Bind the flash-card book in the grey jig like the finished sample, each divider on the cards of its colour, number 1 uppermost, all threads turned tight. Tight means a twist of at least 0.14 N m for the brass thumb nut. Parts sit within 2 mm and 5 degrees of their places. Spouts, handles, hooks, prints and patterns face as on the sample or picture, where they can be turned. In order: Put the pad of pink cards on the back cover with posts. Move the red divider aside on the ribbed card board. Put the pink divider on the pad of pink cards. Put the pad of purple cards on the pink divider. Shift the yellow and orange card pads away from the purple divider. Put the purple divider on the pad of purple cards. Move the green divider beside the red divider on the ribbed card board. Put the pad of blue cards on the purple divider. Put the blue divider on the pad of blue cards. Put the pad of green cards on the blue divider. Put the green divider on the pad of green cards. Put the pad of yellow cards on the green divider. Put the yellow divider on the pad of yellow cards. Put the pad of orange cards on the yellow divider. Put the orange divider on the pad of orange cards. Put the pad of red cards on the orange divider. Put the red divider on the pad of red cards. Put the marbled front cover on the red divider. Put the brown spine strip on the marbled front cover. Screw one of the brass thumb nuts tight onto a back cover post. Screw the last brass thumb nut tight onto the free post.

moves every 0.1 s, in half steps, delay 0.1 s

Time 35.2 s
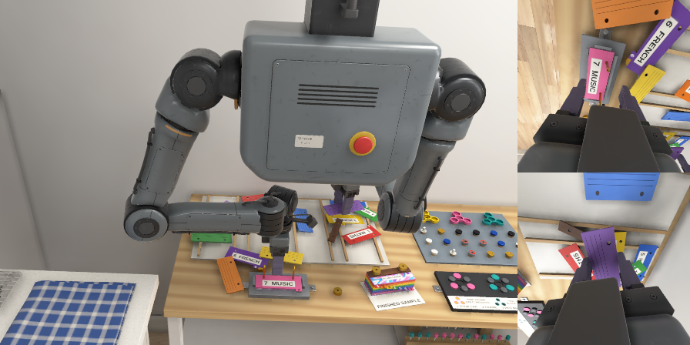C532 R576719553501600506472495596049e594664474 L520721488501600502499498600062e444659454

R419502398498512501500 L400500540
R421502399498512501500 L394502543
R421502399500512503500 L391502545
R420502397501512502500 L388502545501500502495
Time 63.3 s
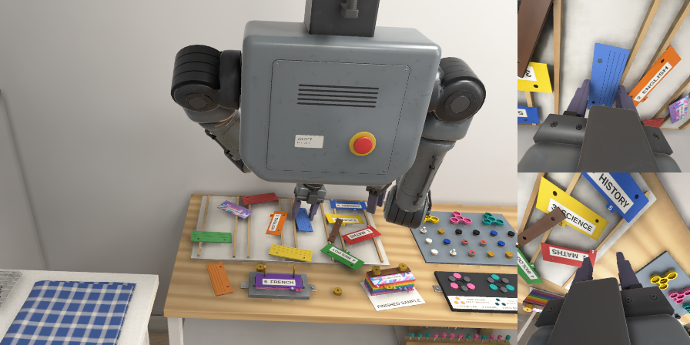C532 R605722564500600500556500583046e600662482 L547734563485599500402485490049e497645510

R449516572498448501500 L487446485504490499500e472540456
R447516573498444501500 L477442467506480498500
R447510570497444500500 L470450441507466496500
R455504564497450500500 L464466420507454496500
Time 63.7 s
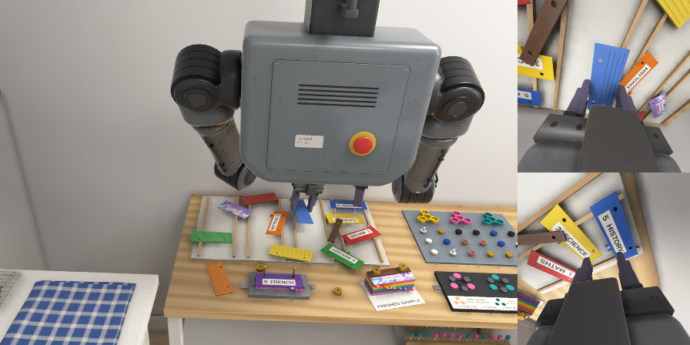C532 R594726579501600498518502598061e608654501 L543722556487599502404488474049e491656495

R467500545498466501500 L462482400506446495500
R483500523500482500500 L462494387506440492500
R492500507500492500500 L465502379505438493500
R497500503501498502500 L467504377505438493500
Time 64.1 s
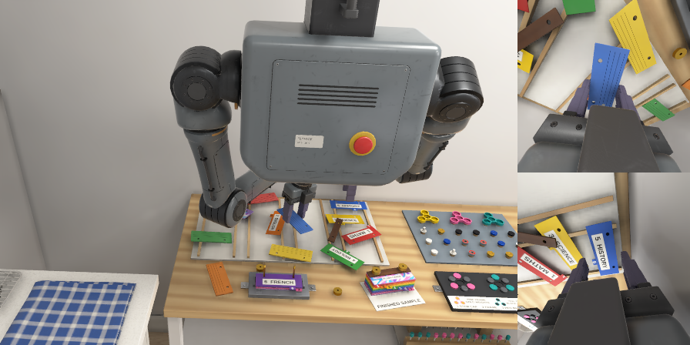C532 R589726586502600497501503600062e607648510 L535719532491600503424495436049e483664467

L471502382503438492500
L472504381501438492500
L472504381499438493500
L473502385499440493500
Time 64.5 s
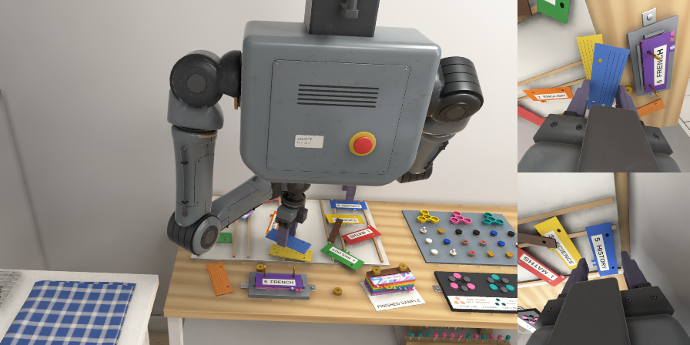C532 R589726586501600498500502600062e607648509 L529720509496600502456500410049e471665450

L474502398499446493500
L476502415500454494500
L483502441500468497500
L488500462499480498500
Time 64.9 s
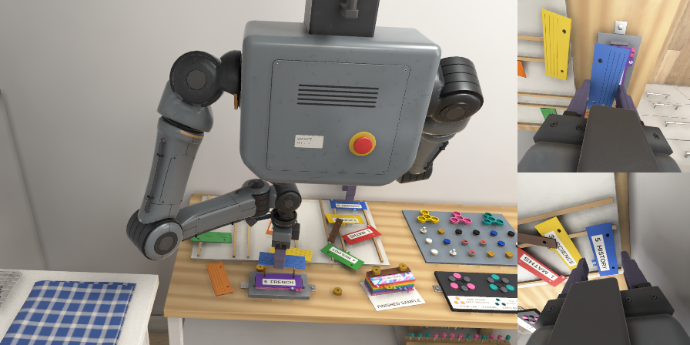C532 R589726586501600498501502600062e607648509 L523720488499600502493501400049e451659440

L497500481499490498500
L499500493
hold
hold
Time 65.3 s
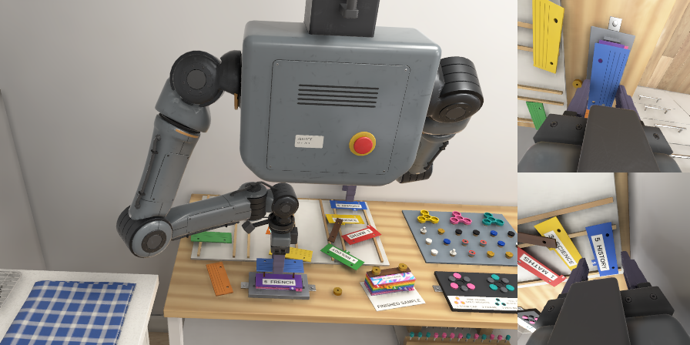C532 R589726586501600498501502600062e607648509 L522720485500600501500501400049e446658439

hold
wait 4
R500504500 L502500499
R500510500500498500500 L503502497
R500522500 L502506496
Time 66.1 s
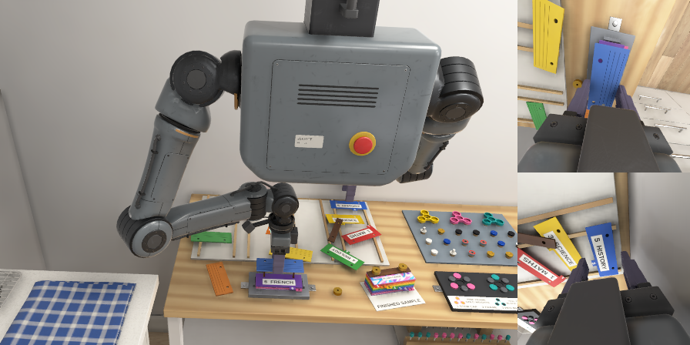C532 R589727586501600498500502600062e608648510 L523720485500600501500501400049e446658440

R502534499500500503500 L502508496
R502540499501500502500 L500512497
R502536499 L500518500500498500500
R500524500 L498524501
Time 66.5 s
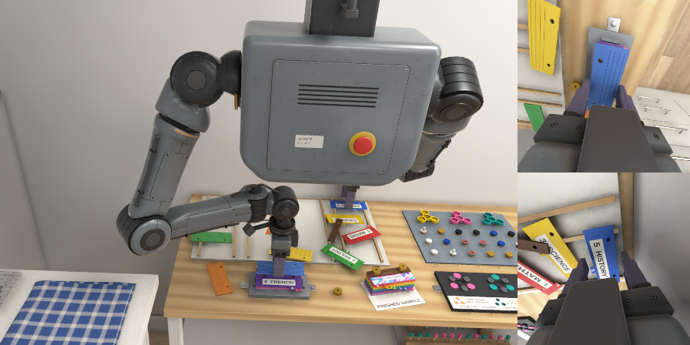C532 R589735586500600498500502600062e609647511 L523723484500600501500501400049e445658442

R498510501 L500530500
L500536500
L501538502
L500528500
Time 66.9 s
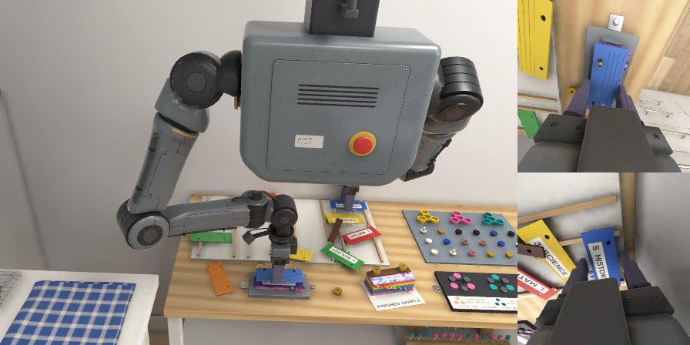C532 R589736586500600498500502600062e608647511 L523731484500600501500501400049e443658448

L500516500
hold
hold
hold
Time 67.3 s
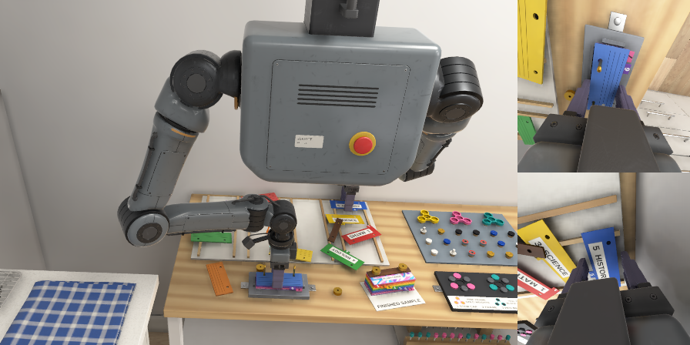C532 R589736586500600498500502600062e608647511 L523733484500600501500501400049e443658449

R500500500500500500484
hold
hold
hold
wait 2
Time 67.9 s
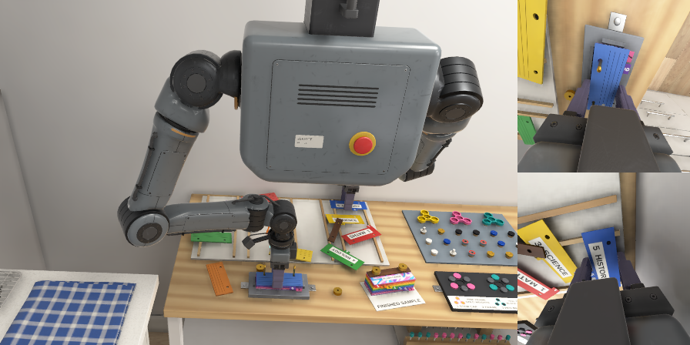C532 R589736586500600498500502600049e608647511 L523733484500600501500501400049e443658449

hold
R500500500500500500495
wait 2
R500496500 L500500500500500500513
R500490500
R499476498
R496460495
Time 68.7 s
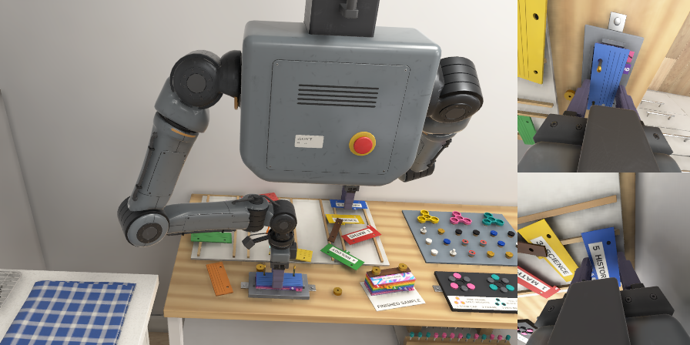C532 R589733586500600498500502600049e609648510 L523733484500600501500501400049e443658449

R486448491
R477446483503500500500 L500498500
R464456468506500500500 L499488498
R454470450504500502500 L499476498
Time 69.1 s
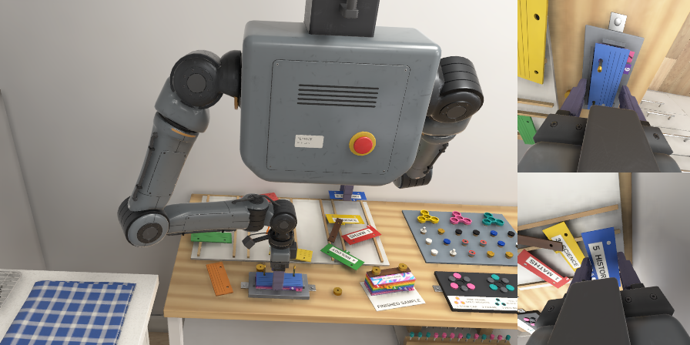C532 R584722582500600501500499600049e605653503 L523732484500600501500501400062e443658448

R444486430503500500500 L491460505
R437496417 L483448517501500502500
R433502402e448536405 L467446535500498503500
R429502395500500500500e455530398 L447454552500496503500
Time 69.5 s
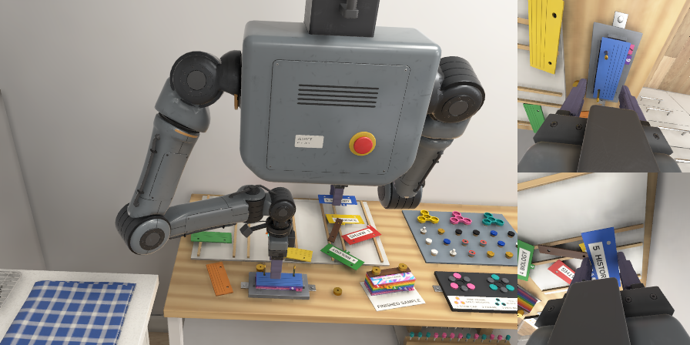C532 R571720565500600503500497600049e594661486 L519721489499600501501501400062e447657438

R428502391e468522403 L429474565500496503500
R429502392e480516411 L420492576500496506500
R429500395500500500500e490510419 L417508584500496506500
R430500394e503506428 L417522584500496506500
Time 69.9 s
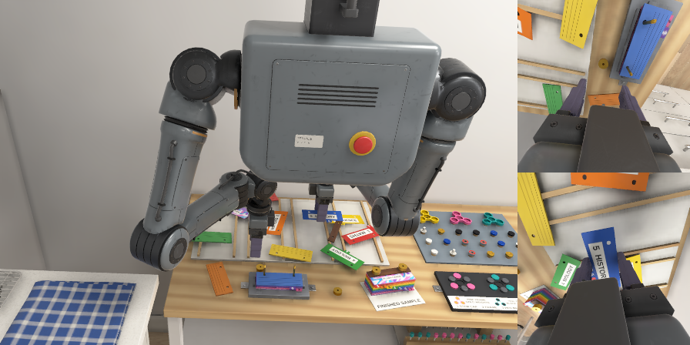C532 R555720540500600504500496600049e590664466 L502719504497600500504500400062e460657428

R429502392e514504437 L417530584501496504500
R428502391e520502450 L417532584502496506500
R429502392e524500463 L418526583501494507500
R429502395500500500500e524500476 L423518579
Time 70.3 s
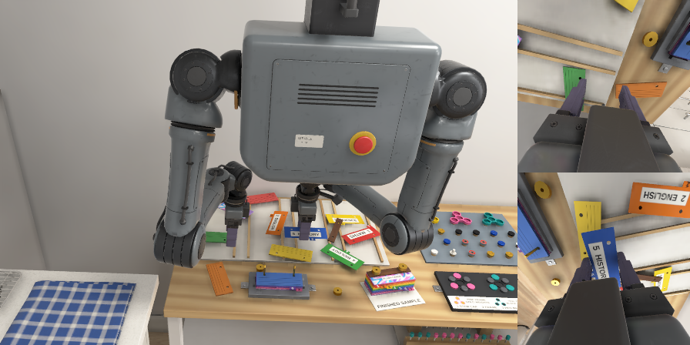C532 R539720516501600504500496600049e594665454 L484725522493600499508500400062e466661437

R433502399e519502488 L439510564500498503500
R438502403e513500497 L455504545500498503500
R450502413498500501500e506500498 L473500527
R462504427496500501500 L488500513501498502500
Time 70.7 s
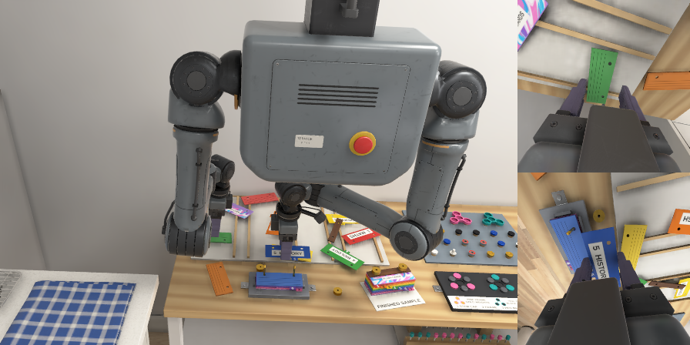C532 R526720495501600504500496600049e598665453 L473726532491600499509500400062e469664446

R478506442493500501500 L497500505
R490504458493500501500
R497504476
R499502487
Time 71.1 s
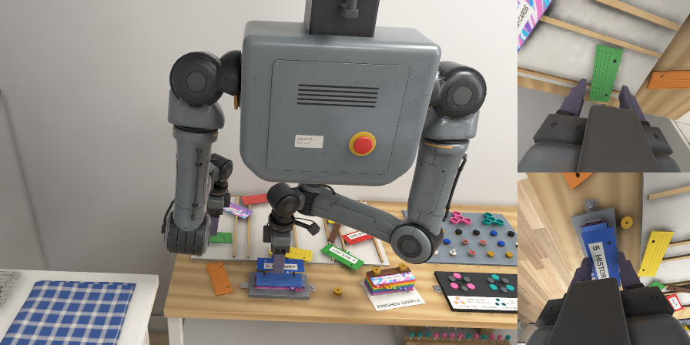C532 R523721485500600500500500600049e598665450 L473727533491600499510500400062e468664446

hold
hold
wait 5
R499500498 L500504500
R497502497 L500510500
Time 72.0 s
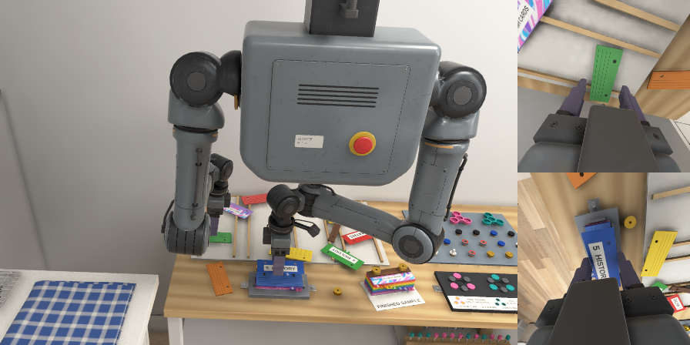C532 R523721485500600500500500600049e598665450 L473727533491600499510500400062e468664446

R499506496499500498500 L497522500501500502500
R500510497 L497534500
R499512498 L496538498
R500516500 L497534500
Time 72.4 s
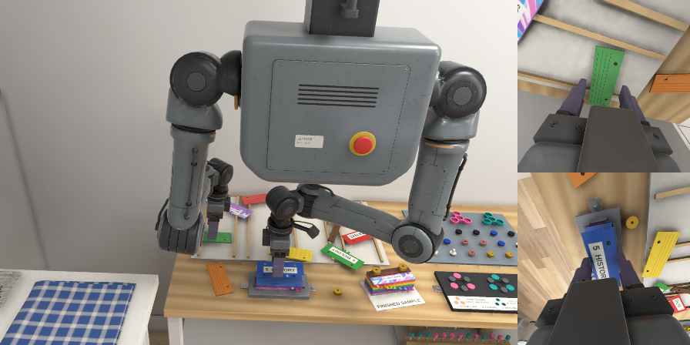C532 R522723484501600500500500600049e598665452 L472732533490600500510501400062e462663447

R500526500 L498522501
R500532500 L500510500
R501532502
R500530500 L500500500
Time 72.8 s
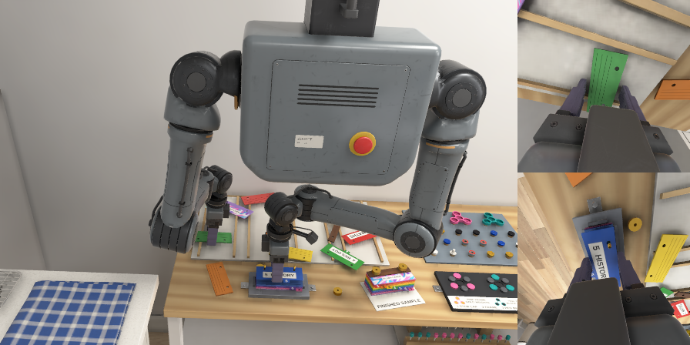C532 R522729484501600500500500600049e601665460 L472736533490600500510501400062e460663448

R500522500
hold
R500504500
hold
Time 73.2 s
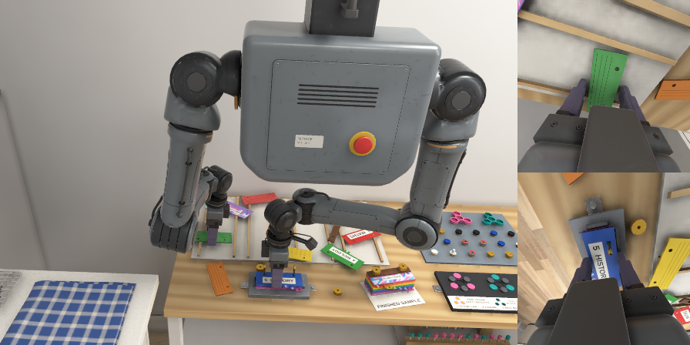C532 R522732484501600500500500600049e602665463 L472736533490600500510501400062e460663448

hold
L500500500500500500484
hold
hold
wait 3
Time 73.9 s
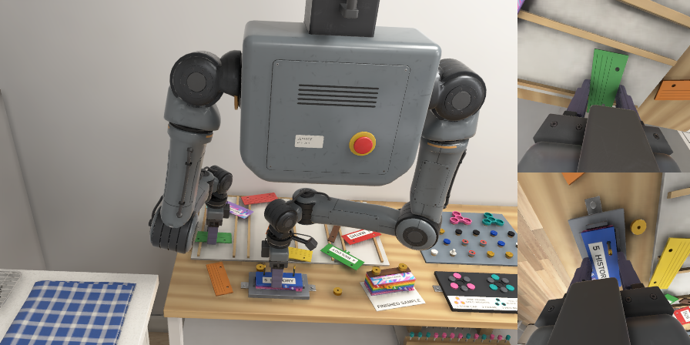C532 R522732484501600500500500600049e602665463 L472737533490600500510501400049e460663448

L500500500500500500495
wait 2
R500502500500500500513 L498496501
L500488500
L502474499
L502460496500496500500
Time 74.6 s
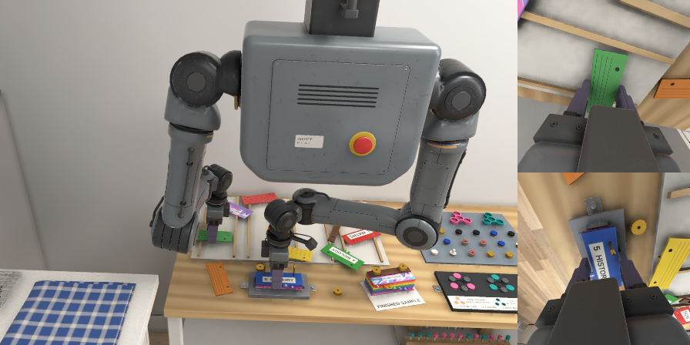C532 R522732484501600500500500600061e602665463 L472735533490600500509501400049e461663448

L508448493500486500500
R502496499 L515446487502476499500
R502486499 L526456478504460499500
R501476502 L533470468504444499500
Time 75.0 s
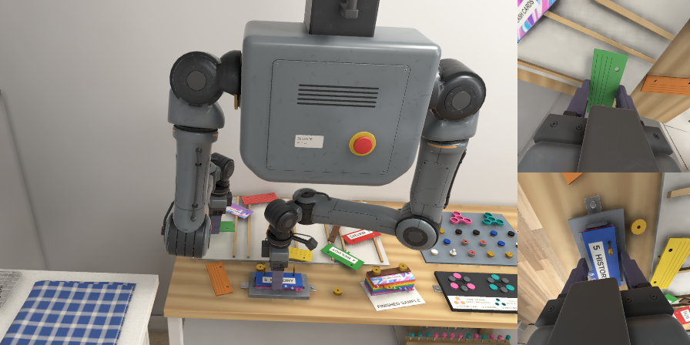C532 R523732484501600500500500600062e602665463 L475724531491600500523502403049e468663444

R510462505500504500500 L542484457504426499500
R528452513500510500500 L551494452506412498500
R552456523500520500500 L557500447507404496500
R576466535500528500500 L560502444507400496500
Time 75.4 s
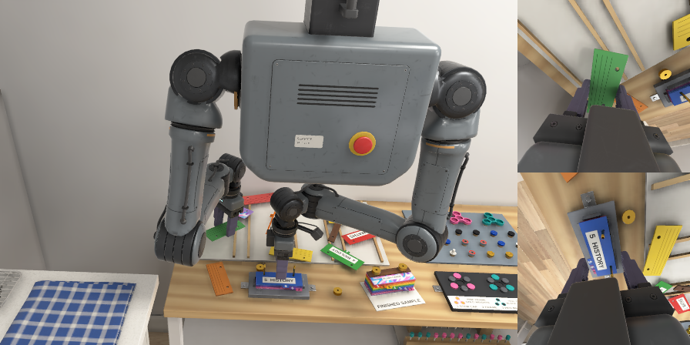C532 R528722487500600499508501600062e601664448 L486720520493600500580506440049e463660434

R593484546502532499500 L563500444507398496500
R602500549502534499500 L562500446506398498500
R602512552502536499500 L562500446505398496500
R602522549502538499500 L562500446505396496500
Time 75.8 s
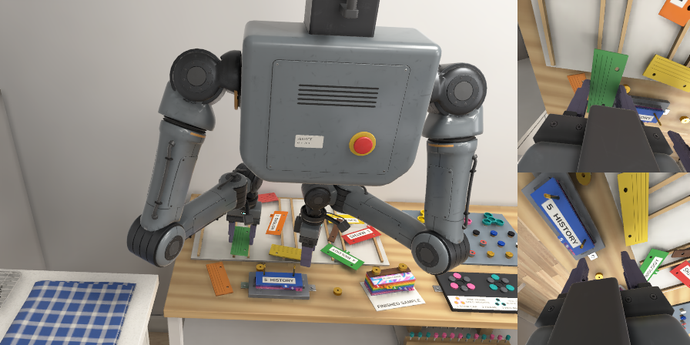C532 R547721496500600500530500595062e606662439 L498721509494600500600506504049e454658433

R602524549501536502500 L562500446505396496500
R600520550501536502500 L560500444505396496500
R589512544502532499500 L560500444502400496500
R576506537502526499500 L557500447502404496500
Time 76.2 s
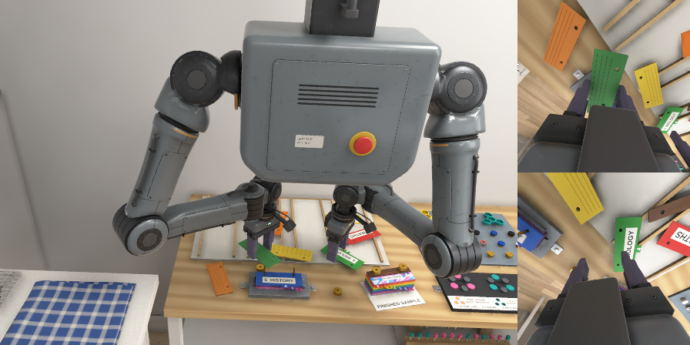C532 R570725506500600500555500583062e609660433 L511720496497600501568501573049e444657440

R554502527500520500500e473504503 L551500452500414497500
R530500516500512500500e481504506 L541500461500428497500
R512500508 L530500471500446497500
L523500477499464498500
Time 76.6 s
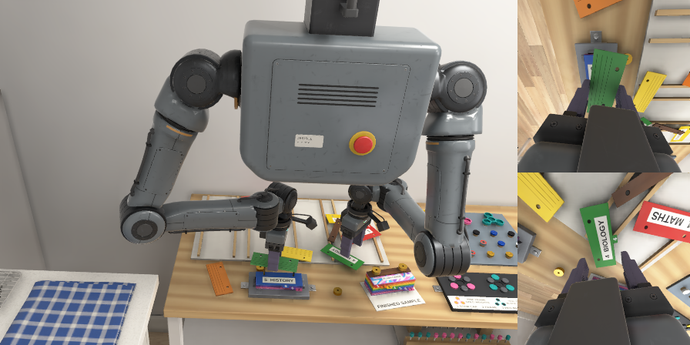C532 R580726512500600500565500576062e604660433 L521721487499600500514500599049e442658451

L515500487499480498500
L507500496499490498500
hold
hold
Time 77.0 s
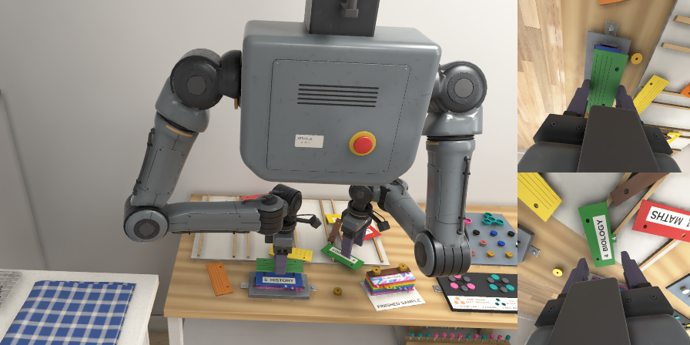C532 R580726511500600500565500576062e604660433 L524721485500600499500501600049e444659453

hold
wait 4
R499504498 L500500497
R499510496 L502502496
R499522496 L502504496
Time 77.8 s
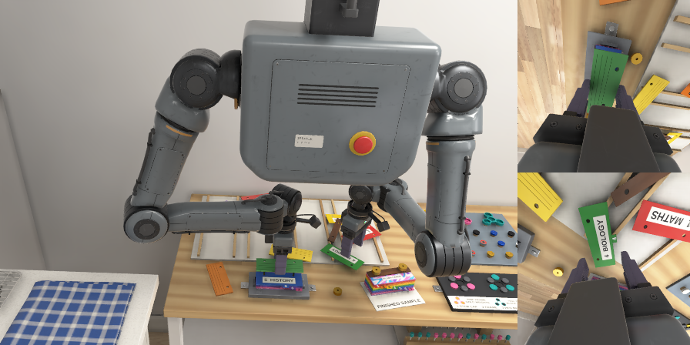C532 R579727511500600500565500576062e607660433 L524721484500600499500501600049e444659453

R500534497 L502508496
R502540499 L500512497
R502536499 L500518500
R500524497 L500524500
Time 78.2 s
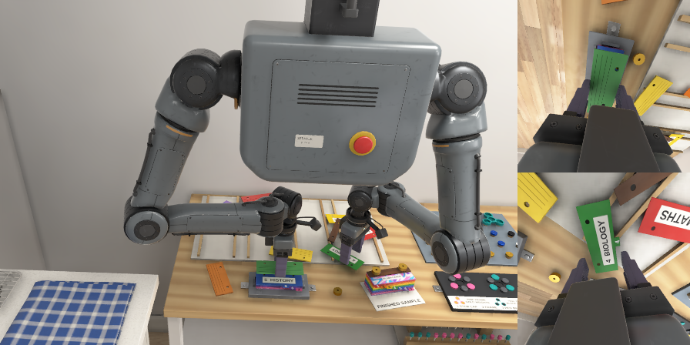C532 R580734511500600500565500576062e620659438 L524723484500600499500501600049e445659451

R500512500 L500534500
R500504500 L502534499
L500530500
L500520500
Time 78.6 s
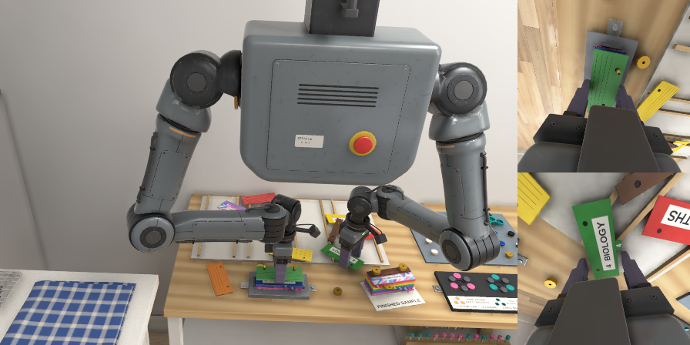C532 R580736511500600500565500576062e621659439 L524730484500600499500501600049e449659443

L498510501
hold
hold
R500500500500500500484
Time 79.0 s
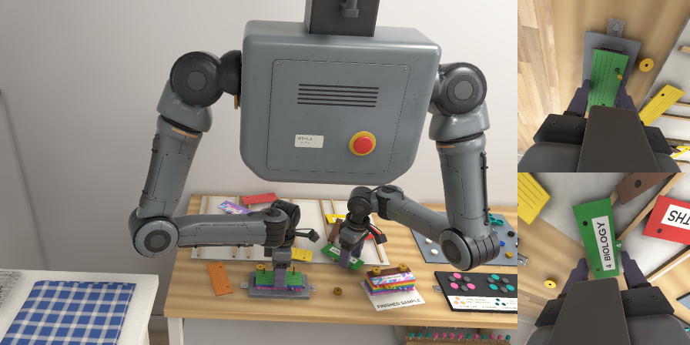C532 R580736511500600500565500576062e621659439 L524732484500600499500501600049e450659442

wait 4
R500500500500500500495
hold
hold
R500496500500500500504 L500500500501500502513
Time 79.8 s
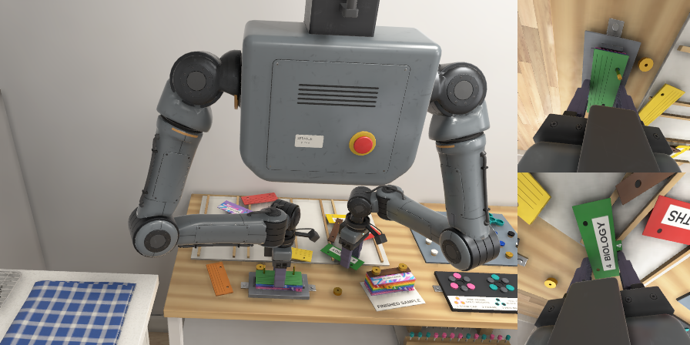C532 R580736511500600500565500576049e621659439 L524732484500600499500501600049e450659442

R500490500
R498474501
R497460500
R499450498
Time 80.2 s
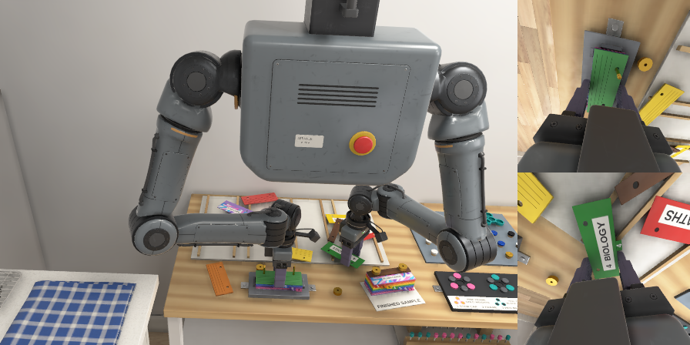C532 R580732511500600500565500576049e614660436 L524732484500600500500500600062e450660444

R499446498502502499500 L500498500
R497458497500506497500 L500486500
R493472495499510498500 L500474500
R481486493500520500500 L495464504
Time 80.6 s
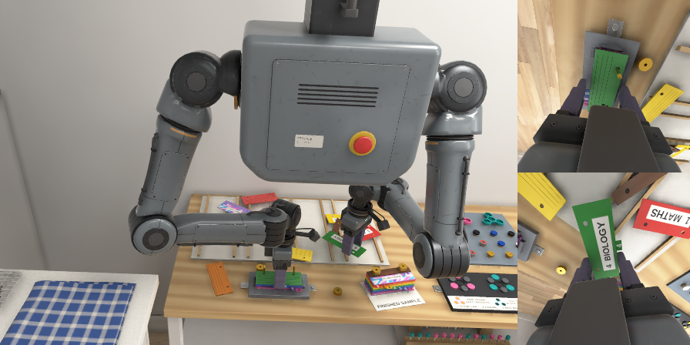C532 R579722510500600501567499574049e599660430 L524729484500600500500500600062e448659447

R469494490500532500500 L487458506
R461500483500546500500 L467466513
R449500478501558502500 L445478522499500498495
R439500473501566502500 L423488531
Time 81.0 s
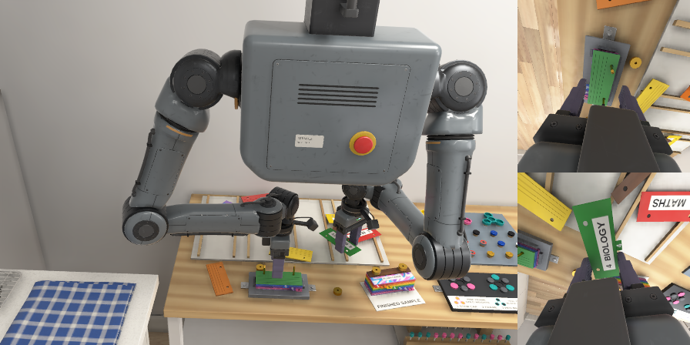C532 R573721508501600500583499556049e604659429 L521722486500600500500500600062e443658450

R435500472500574503500 L408496538
R431502473500578503500 L399500546
R430502471498578501500 L395502547
R431500470500578500500 L393502548503500503495
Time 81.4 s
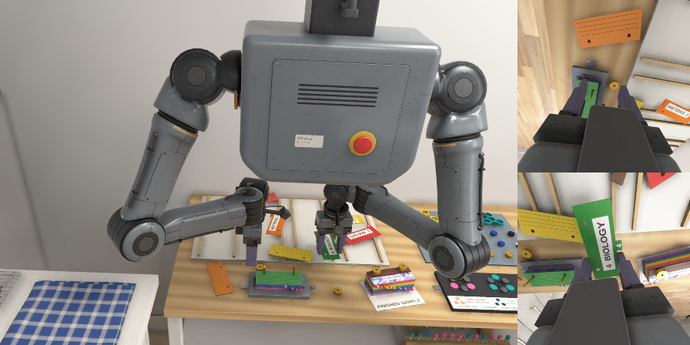C532 R559721502500600501600500505049e614659434 L502720494501600499500501600057e445654429

R431500470501580502500 L392502547
R430500471501580502500 L392502547501500502495
R430500471500580503500 L401502542
R430500471500580503500 L418500534
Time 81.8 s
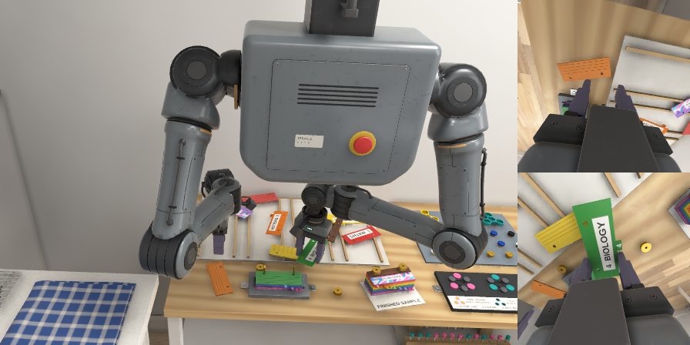C532 R544721495501600501585500448049e618661445 L478721504500600500500500600047e466654418

R430498471498578501500 L439500527
R434500470500574500500 L465502518
R439500473500568500505 L484502509
R449500478500558500500
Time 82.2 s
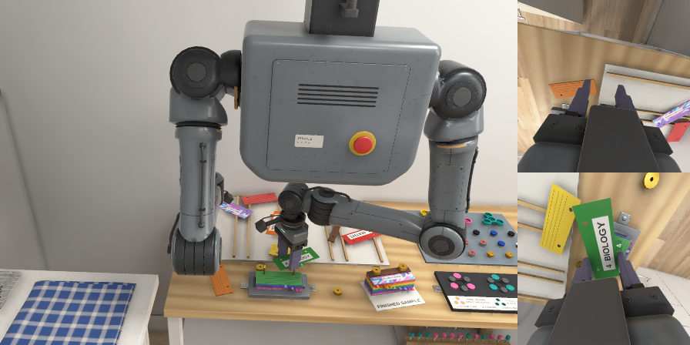C532 R528721489500600501541500409049e612664455 L464721510500600500500500600047e476657423

R457500482500548503500
R470500487500534503500
R482500492500522500500
R490498498
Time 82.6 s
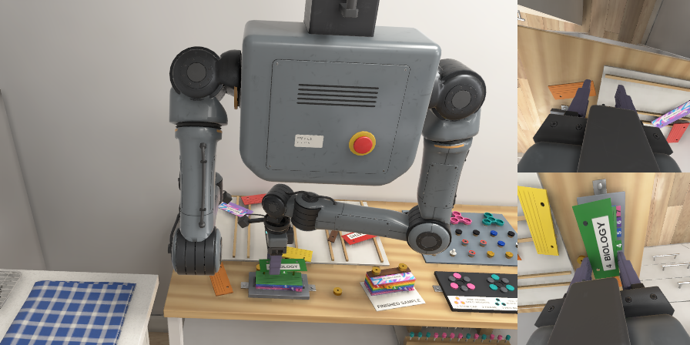C532 R519721485500600500506500400049e606665459 L464721510500600500500500600047e476657423

R496500498500504500500
R500500500
hold
hold
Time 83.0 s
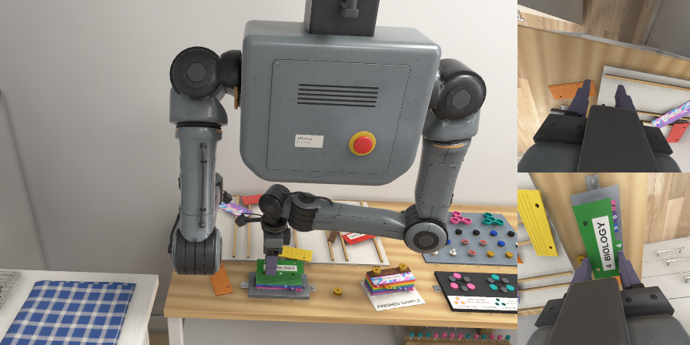C532 R518721485500600500500500400049e605665460 L464721510500600500500500600047e476657423

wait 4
R499502498
R499502496
R499504496
R500510497
